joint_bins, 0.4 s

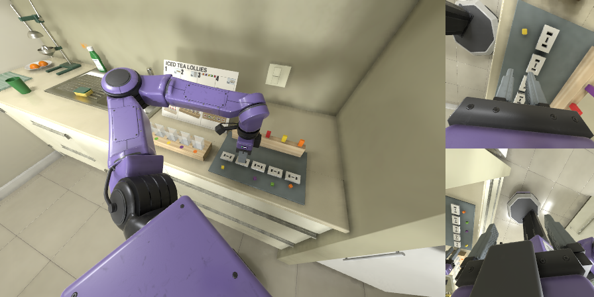R joints 150 63 74 120 79 139 -138, 327 -233 319, 0 0 -100, -57 -82 0, 94. L joints 138 66 49 128 76 101 146, 392 249 119, 0 2 -100, 85 53 0, 26. Torso joints 755. Head 46 50. Camera 103 56 567, 44 47 -77, 72 -69 0

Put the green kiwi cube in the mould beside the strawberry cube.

128 128 128 128 128 128 128 255 91 64 152 95 144 98 172 70 128 128 128
